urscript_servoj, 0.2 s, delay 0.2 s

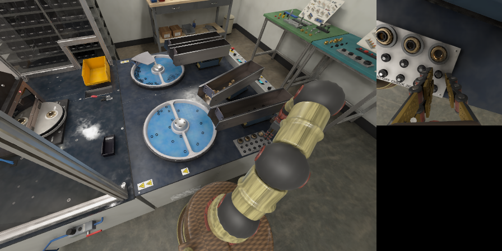R joints 58 30 35 76 1 40 -80, 362 -536 28, 0 1 -100, 36 -93 -1, 23. Torso joints 260. Base. Camera 44 158 900, 55 -19 -81, -33 -94 0
servoj([1.0191, 0.5247, 0.6027, 1.3226, 0.0103, 0.6973, -1.3953])
rq_move(210)
set_torso([0.260])
set_base([0.000, 0.000, 0.0000])

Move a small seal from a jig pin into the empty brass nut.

servoj([1.0159, 0.5269, 0.6054, 1.3222, -0.0014, 0.6880, -1.3832])
set_base([0.000, 0.000, -0.0002])
